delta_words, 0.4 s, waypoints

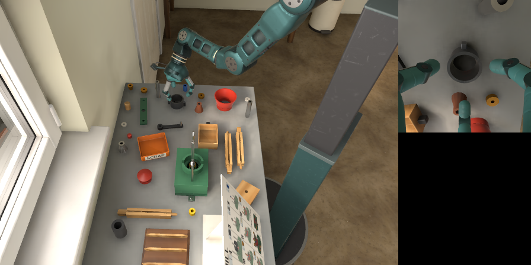R -69 965 1002, -1 100 0, 64 1 77, 76, tips 0 -46 153, 40 23 152, -40 23 153. Base. Camera 1042, 2 78 63, 100 -3 0

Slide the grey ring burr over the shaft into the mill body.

R left 2 down 37 ccw 1 open 1t500499500i500500500m500500500 B500500500
